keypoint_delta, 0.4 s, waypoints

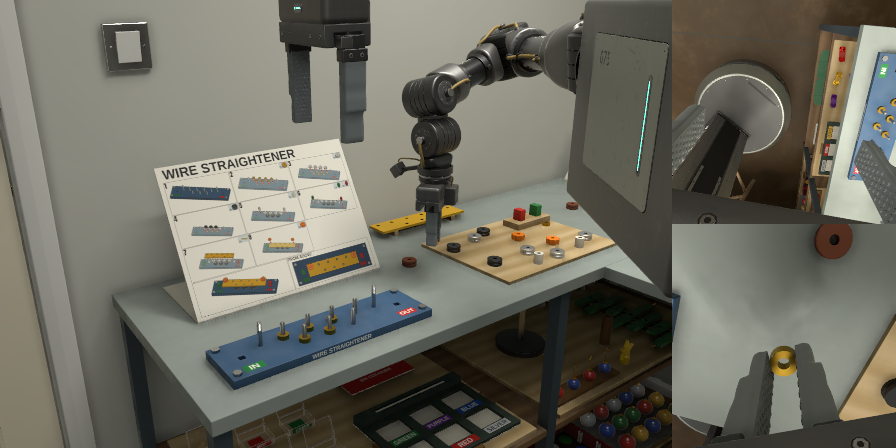R 187 459 1199, 0 100 0, 39 0 92, 18. L -14 112 630, 0 100 0, -43 0 90, 110. Base. Camera 554, -1 33 94, 100 3 0

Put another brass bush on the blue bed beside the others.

R403500380493499513505499485 L500500500 B500500500
